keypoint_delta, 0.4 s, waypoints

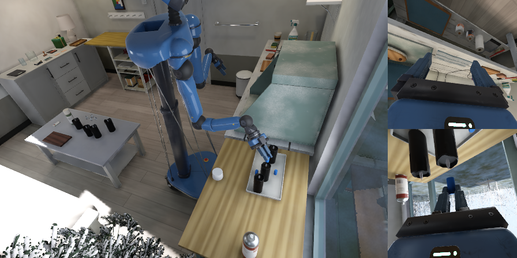R 291 932 771, 42 62 -66, 84 0 55, 17. L 167 943 1819, 56 82 -6, 11 0 99, 94. Base. Camera 1993, -8 66 75, 99 12 0

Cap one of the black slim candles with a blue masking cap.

R500500500507500504494500496 L500500500 B500500500
